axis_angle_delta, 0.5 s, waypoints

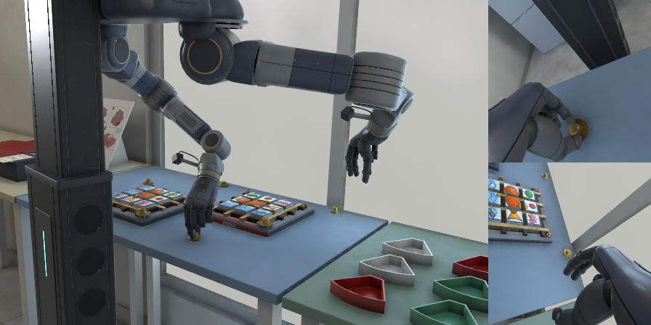R 544 -249 174, 0 -1 -100, 50 87 -1, 50, tips 15 14 125, 24 78 125, 7 79 126, -10 40 66, -21 39 60. L 214 12 19, 0 -1 -100, 87 50 0, 7, tips 15 -30 125, 16 -61 126, 6 -43 74, -10 -40 66, -22 -39 60. Base. Camera -534 -953 491, 67 71 -23, 73 -68 2

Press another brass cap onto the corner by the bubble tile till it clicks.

right position: 0.0 0.0 0.0; rotation: -1.00 0.00 -0.02 0.1; gripper: 5.0; thumb: -0.1 0.0 0.0; index: 0.0 0.1 0.0; middle: 0.0 0.0 0.0; ring: 0.0 0.0 0.0; little: 0.0 0.0 0.0
left position: 0.1 0.1 0.6; rotation: 0.52 -0.85 -0.08 0.1; gripper: 0.0; thumb: 0.2 -1.6 -0.4; index: 0.2 1.4 -0.5; middle: 0.0 0.0 -0.5; ring: 0.0 0.0 -0.5; little: 0.2 0.0 -0.5
base: 0.0 0.0 0.0
